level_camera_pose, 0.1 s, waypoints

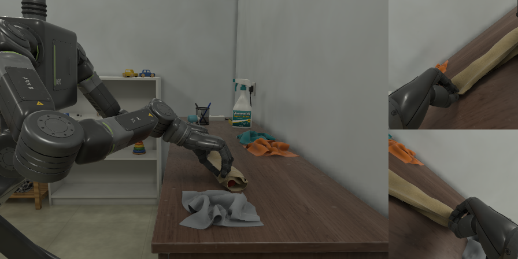R 71 268 816, 34 94 4, 93 -34 11, 0, tips 16 42 122, 20 56 125, 4 56 124, -13 52 122, -28 54 109. L 37 285 1049, 34 94 4, -93 34 -10, 0, tips 14 -37 125, 22 -50 125, 4 -50 125, -12 -47 122, -27 -49 110. Base. Camera 1108, 0 18 98, 100 -1 0
R518567454534594504593466511000t500500500i500500500m500500500r500500500l500500500 L509571512534594504407534490000t500500500i500500500m500500500r500500500l500500500 B500500500

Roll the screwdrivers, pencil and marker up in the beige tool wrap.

R518567454536593504592464511000t501513495i500491497m500496498r500501500l500502500 L509571513536593504407536490000t504477491i498513495m500507497l500499500
